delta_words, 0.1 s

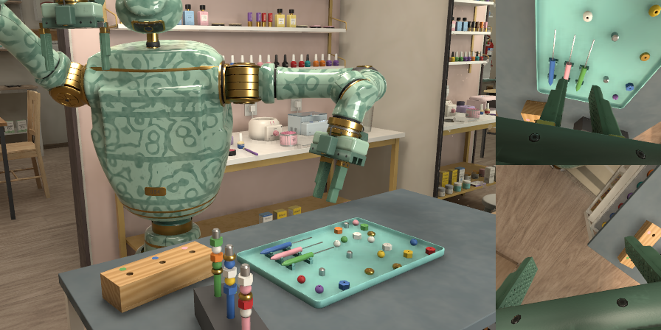R -355 21 1013, 0 100 0, 100 0 -9, 110. L 152 280 916, -28 94 -20, 59 1 -81, 28. Base. Camera 410, 0 23 97, 100 1 0

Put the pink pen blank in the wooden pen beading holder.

R right 0 L left 30 down 33 near 10 tipnear 5 tipleft 8 close 7 B500500500
